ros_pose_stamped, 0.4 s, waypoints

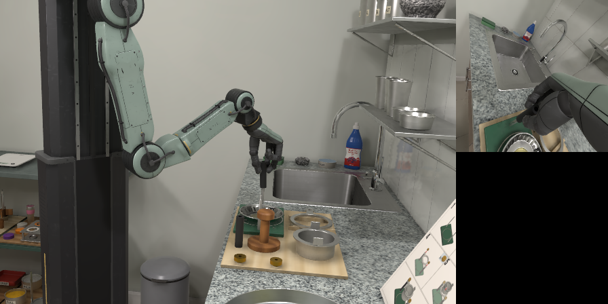R 128 510 1073, 1 2 -100, 6 100 2, 15, tips 20 37 149, 31 72 150, 8 72 149, -14 48 78. Base. Camera 1224 -584 1466, -74 63 -22, 64 77 5
pose: {position: {x: 0.1277, y: 0.5100, z: 1.0733}, orientation: {x: 0.031, y: 0.999, z: 0.011, w: 0.005}}
gripper: {position: 0.0153}
thumb: {thumb_x: 0.0199, thumb_y: 0.0372, thumb_z: 0.1486}
index: {index_x: 0.0311, index_y: 0.0717, index_z: 0.1503}
middle: {middle_x: 0.0083, middle_y: 0.0716, middle_z: 0.1495}
ring: {ring_x: -0.0136, ring_y: 0.0484, ring_z: 0.0775}
base: {forward: 0.0000, left: 0.0000, turn_left: 0.000}

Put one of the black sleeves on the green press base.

pose: {position: {x: 0.1280, y: 0.5088, z: 1.0216}, orientation: {x: 0.031, y: 0.999, z: 0.012, w: 0.005}}
gripper: {position: 0.0000}
thumb: {thumb_x: 0.0208, thumb_y: 0.0425, thumb_z: 0.1471}
index: {index_x: 0.0302, index_y: 0.0693, index_z: 0.1484}
middle: {middle_x: 0.0084, middle_y: 0.0688, middle_z: 0.1488}
ring: {ring_x: -0.0136, ring_y: 0.0494, ring_z: 0.0744}
